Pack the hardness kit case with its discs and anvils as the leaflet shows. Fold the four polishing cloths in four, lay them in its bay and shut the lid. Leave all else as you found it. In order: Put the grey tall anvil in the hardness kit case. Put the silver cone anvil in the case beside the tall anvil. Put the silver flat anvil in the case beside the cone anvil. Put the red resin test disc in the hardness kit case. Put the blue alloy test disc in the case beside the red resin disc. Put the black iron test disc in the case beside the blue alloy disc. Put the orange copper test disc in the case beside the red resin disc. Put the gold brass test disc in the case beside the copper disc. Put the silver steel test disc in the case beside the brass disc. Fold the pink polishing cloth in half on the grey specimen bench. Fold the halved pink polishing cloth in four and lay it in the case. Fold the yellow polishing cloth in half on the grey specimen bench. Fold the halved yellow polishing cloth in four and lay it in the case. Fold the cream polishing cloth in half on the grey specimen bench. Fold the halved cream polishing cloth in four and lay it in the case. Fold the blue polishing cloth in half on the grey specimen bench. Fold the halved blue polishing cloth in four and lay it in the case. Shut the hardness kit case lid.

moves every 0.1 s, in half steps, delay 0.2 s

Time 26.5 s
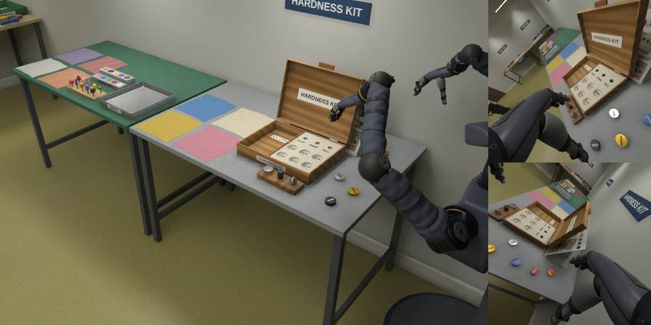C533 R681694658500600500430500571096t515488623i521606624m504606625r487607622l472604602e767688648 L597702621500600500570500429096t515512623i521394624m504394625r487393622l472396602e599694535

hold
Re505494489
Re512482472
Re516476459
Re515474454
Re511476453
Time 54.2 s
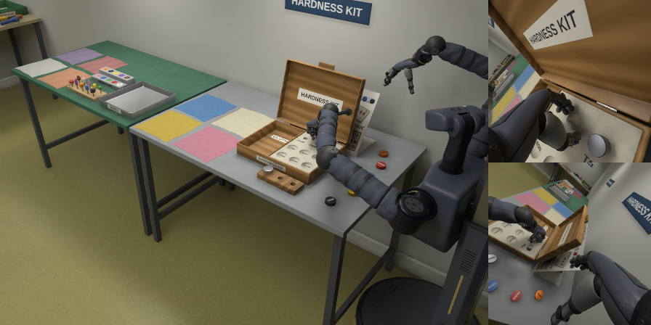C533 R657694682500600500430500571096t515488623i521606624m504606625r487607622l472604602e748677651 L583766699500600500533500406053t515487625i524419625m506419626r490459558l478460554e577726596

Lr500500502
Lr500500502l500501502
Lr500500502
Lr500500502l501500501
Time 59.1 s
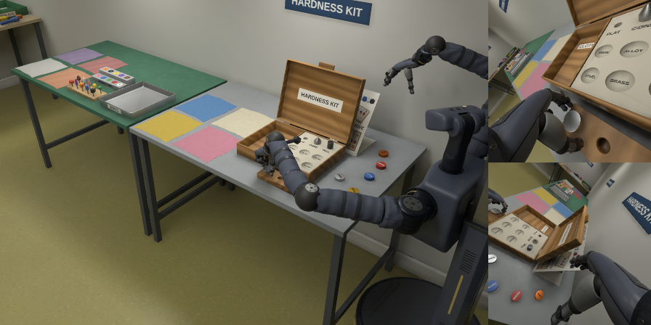C533 R657694682500600500430500571096t515488623i521606624m504606625r487607622l472604602e748677651 L524772650500600500533500406061t515492625i524416625m506415626r490460566l479461559e554736552

Lt500496500i500505500m500505500
Lt500496500i500505500m500505500
Lt500496500i500505500m500505500
Lt500496500i500505500m500505500
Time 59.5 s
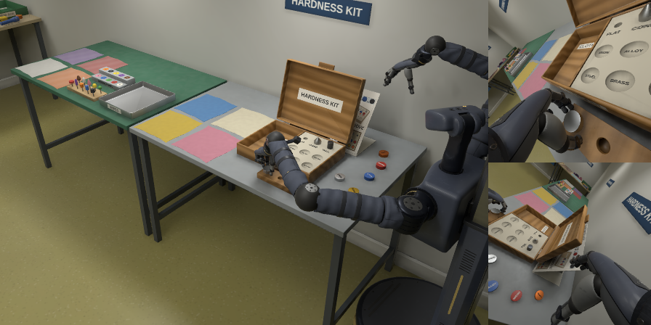C533 R657694682500600500430500571096t515488623i521606624m504606625r487607622l472604602e748677651 L524772650500600500533500406048t515486625i524423625m506422626r490460566l479461559e554736552

Lt500496500i500505500m500505500
Lt500495500i499500500m500505500
Lt500495500m500505500
Lt500499500i500501500m500501500
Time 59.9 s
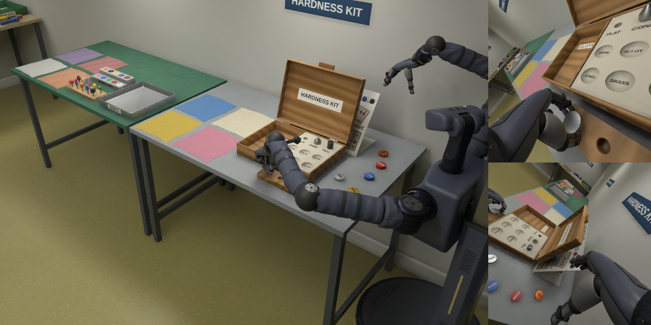C533 R657694682500600500430500571096t515488623i521606624m504606625r487607622l472604602e748677651 L524772650500600500533500406040t515482625i524428625m506427626r490460566l479461559e554736552

Lt501490498i500506499m500505498r500500499l500500499
Lt502480495i499511498m500510496r500500497l500500497
Lt502474493i498513497m500513495
Lr500500497l501499497
Lt501478495i499512498r500500497l501499498
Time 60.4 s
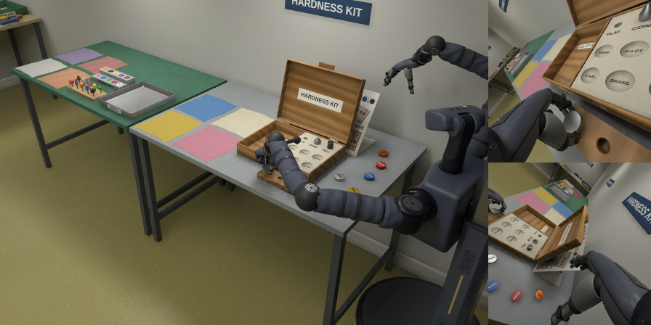C533 R657694682500600500430500571096t515488623i521606624m504606625r487607622l472604602e748677651 L524772650500600500533500406036t515480624i524428625m506429625r490460564l479461557e554736552

Lt501482496i499510498m500510497l501499498
Lr500500497l500500498
Ll500500498
L502498499r500499497l500500498
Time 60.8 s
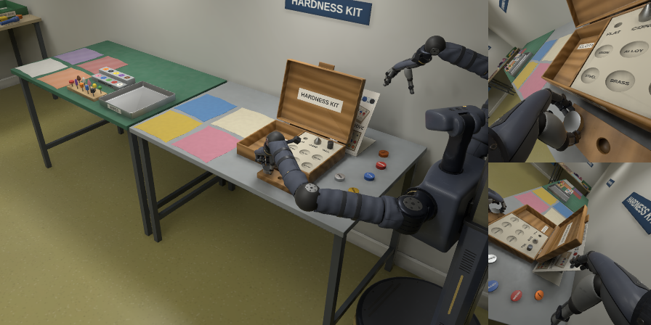C533 R657694682500600500430500571096t515488623i521606624m504606625r487607622l472604602e748677651 L524772650500600500533500406036t515480624i524429625m506429625r490460560l479460554e554736552

L502488499
L500474500
L500454500t501480496i499510498m500511497r499499499l500499499
L502440501t502478494i499511497m500512496
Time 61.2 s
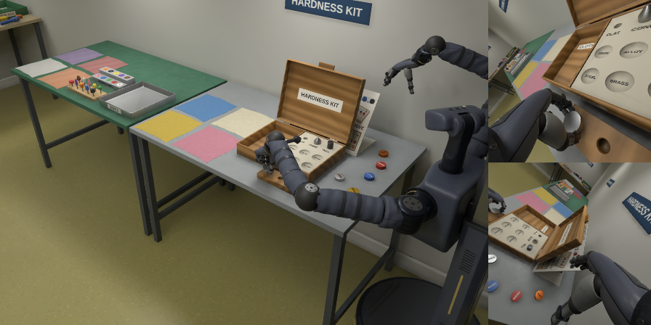C533 R657694682500600500430500571096t515488623i521606624m504606625r487607622l472604602e748677651 L524771650500600500533500406036t515480624i524429625m506429625r490459558l479460552e554736552

L507432506t502475493i499513497m500513495r500499499l500499499
L512430516t502474493i498513497m499514495r500499499e512464524
L526446532e515464535
L538464548r500499499
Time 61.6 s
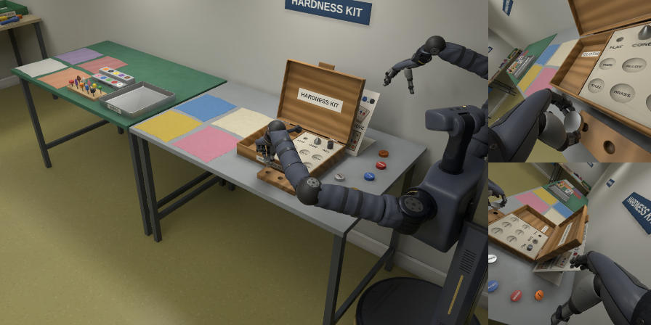C533 R657694682500600500430500571096t515488623i521606624m504606625r487607622l472604602e748677651 L525759651500600500533500406036t515480624i524429625m506429625r490458557l478459551e555731554

L544484556
L546494559
L546498559
L546498559
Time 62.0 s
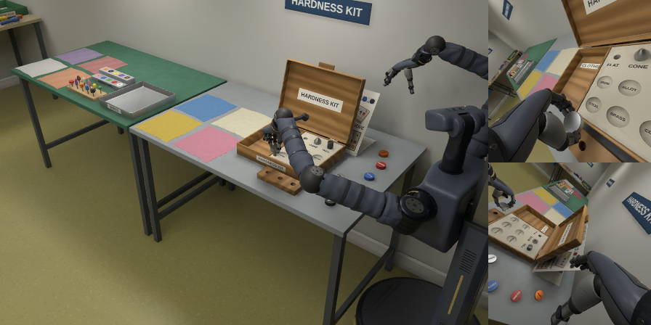C533 R657694682500600500430500571096t515488623i521606624m504606625r487607622l472604602e748677650 L533752662500600500533500406035t515480624i524429625m505429625r490457556l478458551e559726563

L548498559e524492548
L548498559e527488551
L548498559e531490552
L548498559e533496551
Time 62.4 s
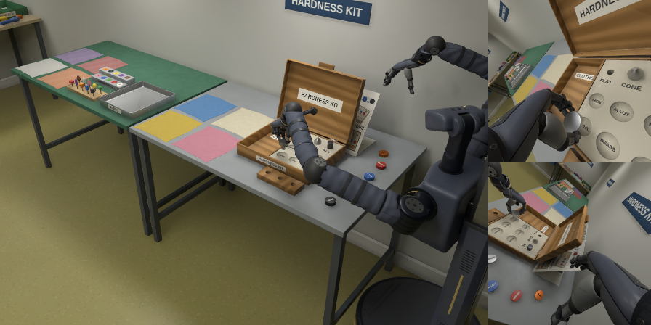C533 R657694682500600500430500571096t515488623i521606624m504606625r487607622l472604602e748677650 L543752675500600500533500406035t515480624i524429625m505429625r490457556l478458551e563724574

L546498559e537496554
L546498559
L546498557
L548498557
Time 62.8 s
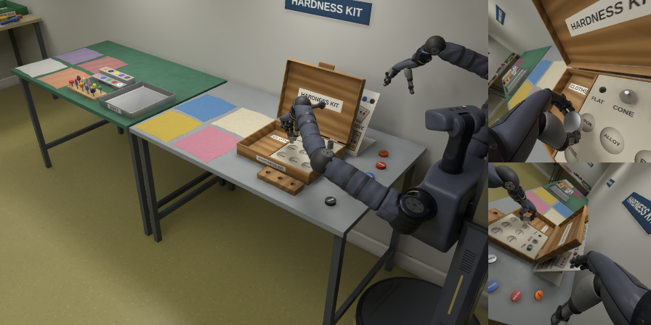C533 R657694682500600500430500571096t515488623i521606624m504606625r487607622l472604602e748677651 L554752690500600500533500406035t515480624i524429625m505429625r490457556l478458551e573723590

L548498559
L546500559
L540510549
L533522538
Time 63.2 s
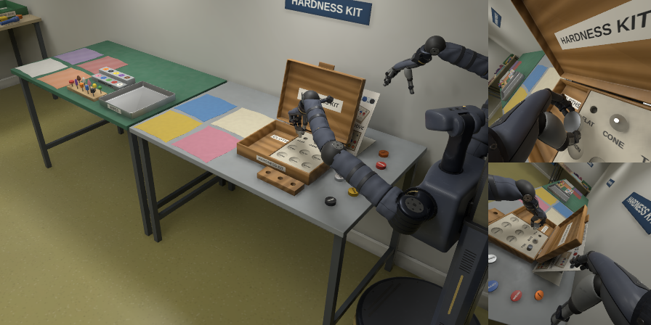C533 R657694682500600500430500571096t515488623i521606624m504606625r487607622l472604602e748677651 L563752701500600500533500406035t515480624i524429625m505429625r490457556l478458551e582723600

L520524524
L513520512
L505512504
hold
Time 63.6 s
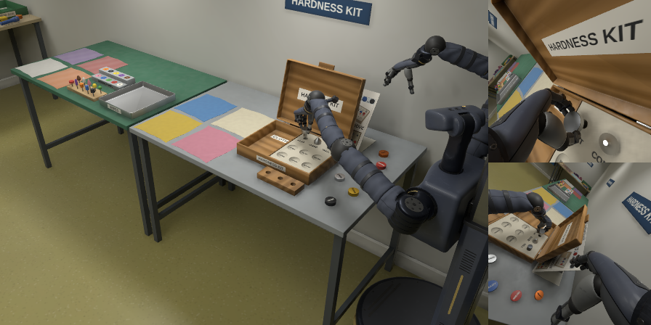C533 R657694682500600500430500571096t515488623i521606624m504606625r487607622l472604602e748677651 L569757709500600500533500406035t515480624i524429625m505429625r490457556l478458551e592726609

hold
hold
L502498501
L502502501
L502506501
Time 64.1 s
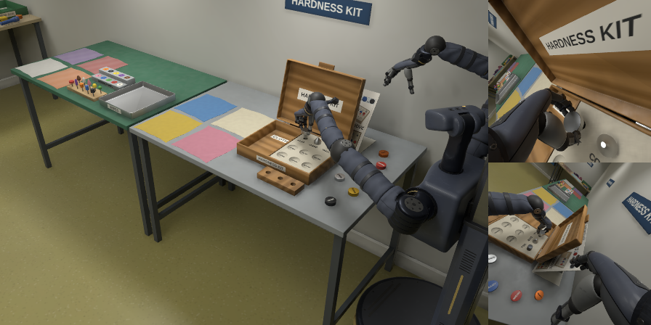C533 R657694682500600500430500571096t515488623i521606624m504606625r487607622l472604602e748677651 L570758709500600500533500406035t515480624i524429625m505429625r490457556l478458551e592727609

L500508500
L500510500
L501512498
L501514498
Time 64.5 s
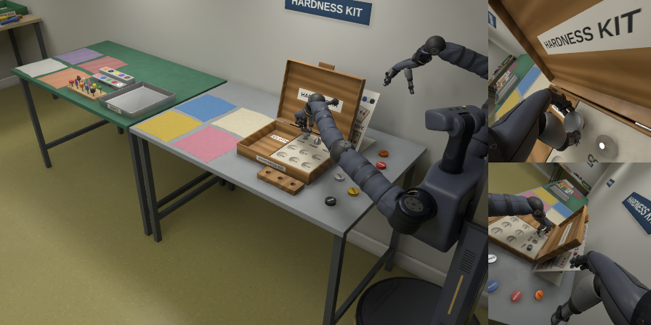C533 R657694682500600500430500571096t515488623i521606624m504606625r487607622l472604602e748677651 L570760709500600500533500406035t515480624i524429625m505429625r490457556l478458551e591728609

L500514500
L500512500
L500510500
L501506498
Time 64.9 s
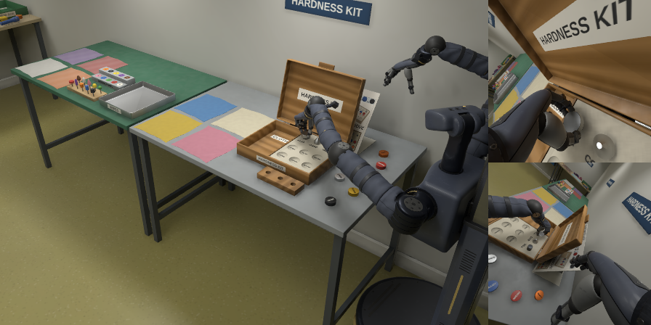C533 R657694682500600500430500571096t515488623i521606624m504606625r487607622l472604602e748677651 L570763709500600500533500406035t515480624i524429625m505429625r490457556l478458551e590729609

L501502498
L500500500
hold
Lt501474493m501513496
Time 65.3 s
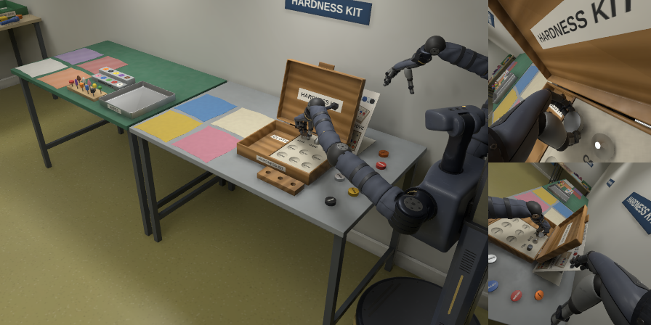C533 R657694682500600500430500571096t515488623i521606624m504606625r487607622l472604602e748677651 L570765709500600500533500406035t515480624i524429625m505429625r490457556l478458551e589730608

L501498498
hold
hold
Lt501480496i499510498m499510497
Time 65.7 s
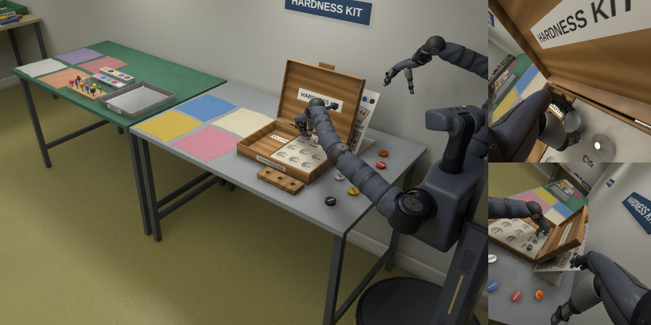C533 R657694682500600500430500571096t515488623i521606624m504606625r487607622l472604602e748677651 L570765709500600500533500406036t514480624i524429625m507429626r490457556l478458551e589730608

Lt500493499i499503499m500504499
Lt500501500i500499500m500499500
Lt500502500i500498500m500498500
Lt500503500i500497500m500497500
Lt500504500i500496500m500496500
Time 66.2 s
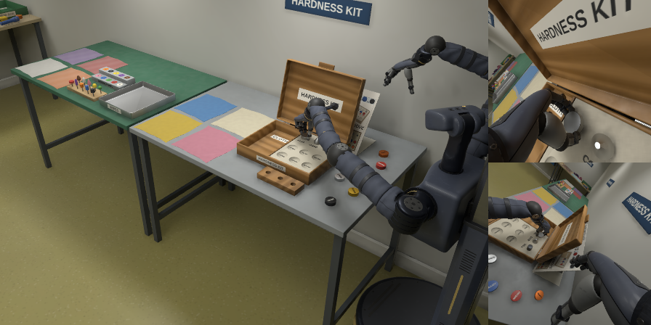C533 R657694682500600500430500571096t515488623i521606624m504606625r487607622l472604602e748677651 L570765709500600500533500406038t514481625i524428625m506428626r490457556l478458551e589730608

Lt501510500i500489500m500488500r500502504l500500503
L500502500t501507500m500490499r500501504l500501503
Lr500502507l501502506
Ll500501503
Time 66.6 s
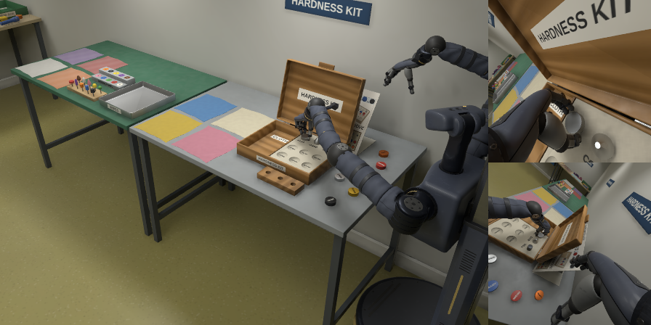C533 R657694682500600500430500571096t515488623i521606624m504606625r487607622l472604602e748677651 L570765709500600500533500406050t514487625i524422625m506422626r490458557l478459552e589730608

Lr500500503l500500503
Lr500500502l500500502
Lr500500502
hold
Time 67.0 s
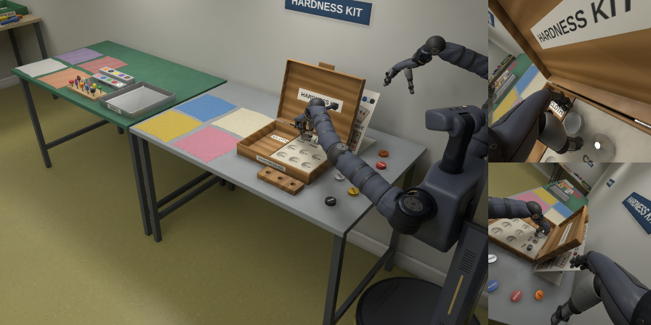C533 R657694682500600500430500571096t515488623i521606624m504606625r487607622l472604602e748677651 L570765709500600500533500406060t515491625i524416625m507415625r490460565l478460558e589730608

Lr500500501l500500501
L500498500t500502500i500497500m500498500
L501486498r500500501
L499472498l501501501
L497452495
L502440492e518464501
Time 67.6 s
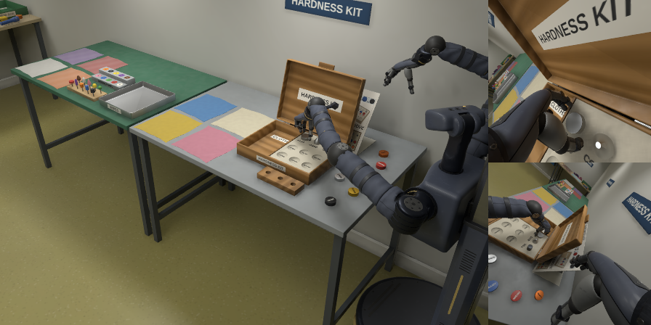C533 R657694682500600500430500571096t515488623i521606624m504606625r487607622l472604602e748677651 L570763709500600500533500406064t515493625i524413625m507414625r490460566l478460559e589730608

L521450479500504500500
L538468463500506500500
L550486450500508500500
L558496444500510500500
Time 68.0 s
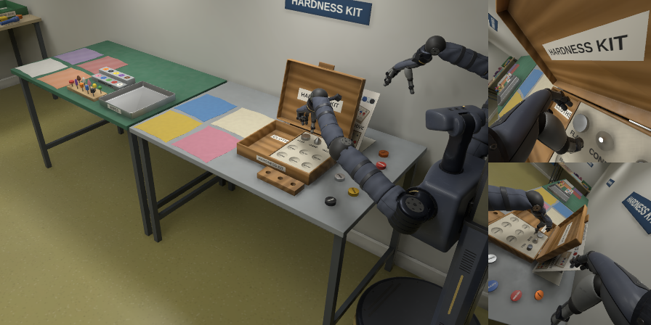C533 R658694682500600500430500571096t515488623i521606624m504606625r487607622l472604602e748677651 L573753706500600500531500405064t515493625i524413625m507413625r490460566l479461560e590723607

L564500443501510498500e455482446
L566502442499510498500e466480451
L566502442498510499500
L564500443498510499500
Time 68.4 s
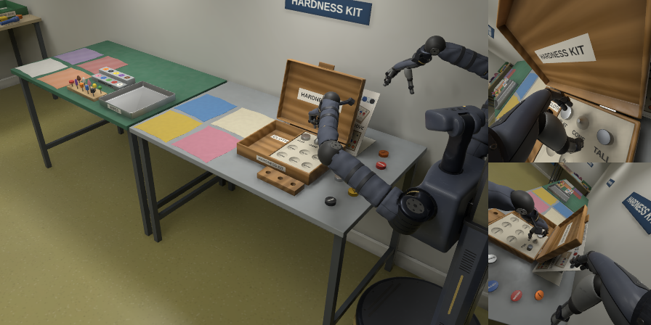C533 R657694682500600500430500571096t515488623i521606624m504606625r487607622l472604602e748677651 L586752694500600501525501403064t515493625i524413625m507413625r490460566l479461560e578719594

L564500443498510499500
L564502443501510498500
L567504448501510498500e491486474
L569506453498512499500e498484485
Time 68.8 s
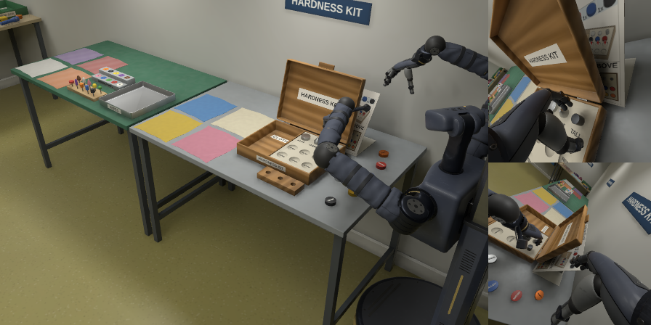C533 R657694682500600500430500571096t515488623i521606624m504606625r487607622l472604602e748677651 L602752680500600501517501401064t515493625i524413625m507413625r490460566l479461560e571716584

L576512461498510499500e505486497
L579516471498508499500
L580520481498508499500
L580524490500508500500
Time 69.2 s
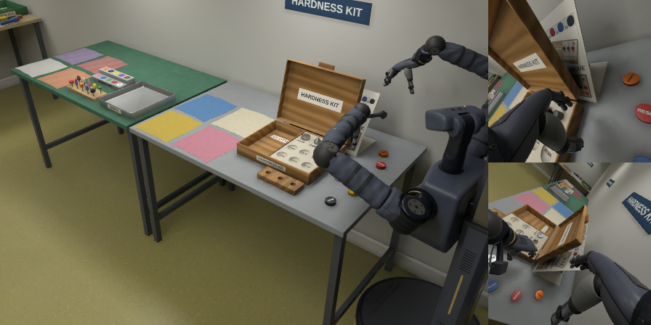C533 R657694682500600500430500571096t515488623i521606624m504606625r487607622l472604602e748677651 L616754672500600500511500401064t515493625i524413625m507413625r490460566l479461560e571713582

L581528494500508500500
L581528494501508498500
L581526494501508498500e533496537
L580528496500508500500e537494538
